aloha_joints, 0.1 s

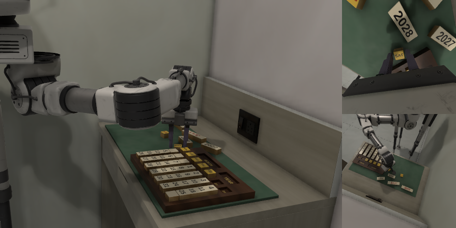R joints 62 95 -86 119 97 -91 -9, 661 -14 33, 0 0 -100, 92 -40 0, 34. Torso joints 520. Camera 240 -971 437, 36 89 -28, 93 -36 5
[1.081, 1.665, -1.506, 2.085, 1.686, -1.582, -0.157, 0.31, 0.520]

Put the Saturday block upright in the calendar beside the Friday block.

[1.081, 1.661, -1.510, 2.086, 1.680, -1.580, -0.156, 0.16, 0.520]
